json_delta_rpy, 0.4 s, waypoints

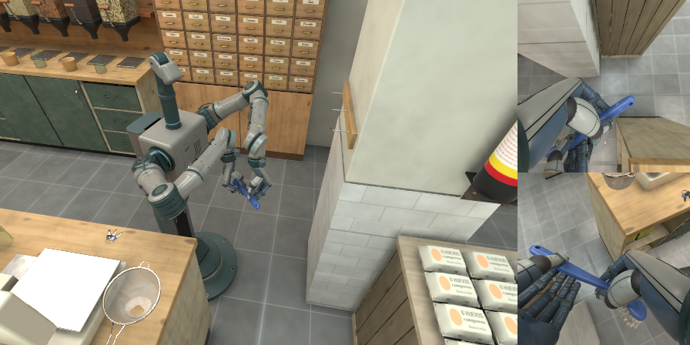R 411 -75 1063, 68 18 -72, -39 -74 -55, 0, tips 16 40 122, 21 58 122, 5 51 123, -13 54 119, -28 67 107. L 478 -120 1092, -24 -63 -74, -60 -50 63, 12, tips 15 -34 122, 21 -60 122, 4 -61 123, -13 -59 120, -28 -56 107. Camera 784 -766 1897, -29 67 -68, 91 42 2

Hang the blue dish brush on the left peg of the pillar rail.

{"right": {"position": {"x": 0.1, "y": 0.1, "z": 0.1}, "grip": 0.03, "thumb": {"thumb_x": -0.1, "thumb_y": -2.3, "thumb_z": 0.2}, "index": {"index_x": 0.1, "index_y": 2.2, "index_z": 0.5}, "middle": {"middle_x": 0.0, "middle_y": 2.1, "middle_z": 0.1}, "ring": {"ring_x": 0.0, "ring_y": 2.5, "ring_z": 0.0}, "little": {"little_x": 0.0, "little_y": 2.5, "little_z": 0.0}}, "left": {"position": {"x": -0.2, "y": -0.1, "z": 0.0}, "rotation": {"roll": 0.0, "pitch": 0.1, "yaw": 0.1}, "grip": 0.00, "thumb": {"thumb_x": 0.8, "thumb_y": -12.0, "thumb_z": -4.6}, "index": {"index_x": 0.3, "index_y": 5.1, "index_z": -1.8}, "middle": {"middle_x": -0.3, "middle_y": 2.9, "middle_z": -1.1}, "ring": {"ring_x": 0.9, "ring_y": 3.9, "ring_z": -1.1}, "little": {"little_x": 0.0, "little_y": 0.0, "little_z": 0.3}}}
